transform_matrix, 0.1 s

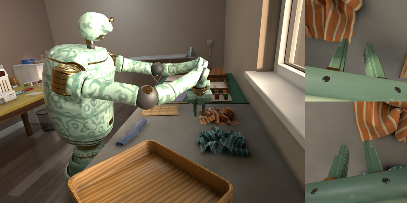R 626 -9 58, 0 17 -98, 100 3 1, 27. L 647 172 59, -2 -14 -99, -98 18 0, 28. Base. Camera 534 -936 454, -14 94 -33, 99 12 -8
right matrix: -0.035 0.999 0.005 0.626 0.984 0.034 0.174 -0.009 0.173 0.011 -0.985 0.058; gripper: 0.027
left matrix: -0.176 -0.984 -0.024 0.647 -0.974 0.178 -0.138 0.172 0.140 -0.001 -0.990 0.059; gripper: 0.028
base: 0.000 0.000 0.000

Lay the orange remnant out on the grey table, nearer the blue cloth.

right matrix: -0.036 0.999 0.008 0.626 0.984 0.034 0.172 -0.009 0.172 0.014 -0.985 0.052
left matrix: -0.176 -0.984 -0.013 0.647 -0.975 0.176 -0.134 0.173 0.134 -0.011 -0.991 0.052
